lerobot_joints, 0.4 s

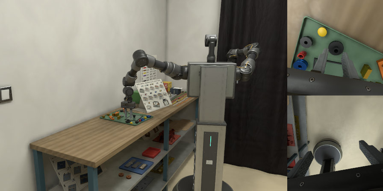R joints 124 27 -125 91 -72 30 149, 569 -274 256, 0 0 -100, 0 -100 0, 110. L joints 59 140 -119 113 -36 4 47, -78 642 53, 0 0 -100, 21 98 0, 32. Torso joints 764. Base. Camera -1886 256 612, 97 14 -20, 14 -99 0
{"right_j1.pos": 123.9, "right_j2.pos": 27.4, "right_j3.pos": -124.5, "right_j4.pos": 90.8, "right_j5.pos": -72.3, "right_j6.pos": 29.5, "right_j7.pos": 148.8, "right_grip.pos": 100, "left_j1.pos": 59.5, "left_j2.pos": 139.6, "left_j3.pos": -119.4, "left_j4.pos": 113.0, "left_j5.pos": -36.0, "left_j6.pos": 4.3, "left_j7.pos": 47.3, "left_grip.pos": 29, "t1.pos": 763.6, "forward.pos": 0.0, "left.pos": 0.0, "turn_left.pos": 0.0}

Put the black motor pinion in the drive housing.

{"right_j1.pos": 123.9, "right_j2.pos": 27.4, "right_j3.pos": -124.5, "right_j4.pos": 90.7, "right_j5.pos": -72.3, "right_j6.pos": 29.5, "right_j7.pos": 148.8, "right_grip.pos": 100, "left_j1.pos": 60.5, "left_j2.pos": 138.8, "left_j3.pos": -120.4, "left_j4.pos": 112.1, "left_j5.pos": -35.8, "left_j6.pos": 4.1, "left_j7.pos": 47.0, "left_grip.pos": 29, "t1.pos": 763.5, "forward.pos": -0.1, "left.pos": 0.0, "turn_left.pos": 0.0}
